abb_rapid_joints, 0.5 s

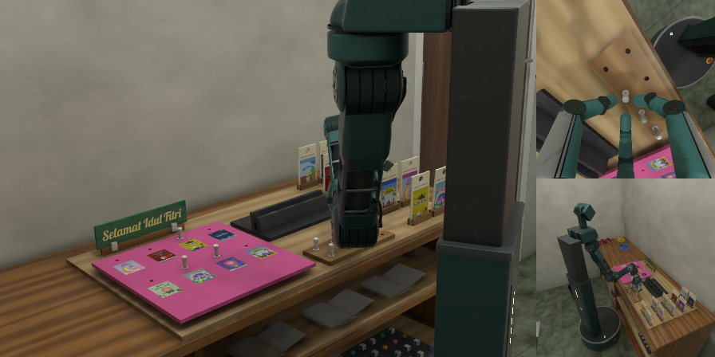R joints 64 19 113 -18 -95 -159, 235 -395 80, 0 0 -100, 4 100 0, 28, tips 0 -22 152, 19 11 152, -19 11 152. Torso joints 643. Base. Camera -239 1091 676, 40 -86 -30, -91 -41 -4
MoveAbsJ [64.1,18.5,112.9,-17.5,-94.8,-159.3], vmax, fine, tool0;
g_MoveTo 28.0;
Set_thumb [0.0,-22.5,152.3];
Set_index [19.3,11.1,152.2];
Set_middle [-19.2,11.1,152.1];
Set_torso [643.0];
Set_base [0.0,0.0,0.0];

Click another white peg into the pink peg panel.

MoveAbsJ [64.1,16.2,110.1,-17.5,-90.1,-157.8], vmax, fine, tool0;
g_MoveTo 10.4;
Set_thumb [0.0,-13.6,152.4];
Set_index [11.4,6.6,152.4];
Set_middle [-11.5,6.6,152.4];
